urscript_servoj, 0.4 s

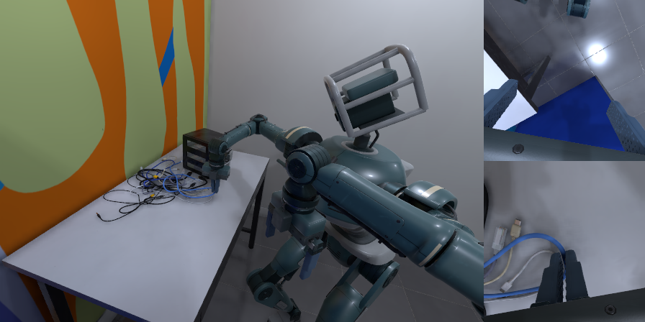R joints 89 98 -98 126 84 -83 -20, 298 -416 45, 0 -1 -100, -75 66 -1, 6. L joints 113 39 -87 113 -66 98 -103, 368 125 240, 0 0 -100, 0 100 0, 110. Torso joints 259. Camera 658 380 618, -47 -77 -43, -87 47 10
servoj([1.5595, 1.7079, -1.7131, 2.2002, 1.4722, -1.4517, -0.3489]) # right
rq_move(242) # right
servoj([1.9808, 0.6788, -1.5222, 1.9804, -1.1526, 1.7181, -1.7995]) # left
rq_move(0) # left
set_torso([0.259])

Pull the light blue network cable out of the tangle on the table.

servoj([1.5532, 1.4691, -1.6695, 2.2067, 1.4951, -1.4853, 0.1094]) # right
rq_move(243) # right
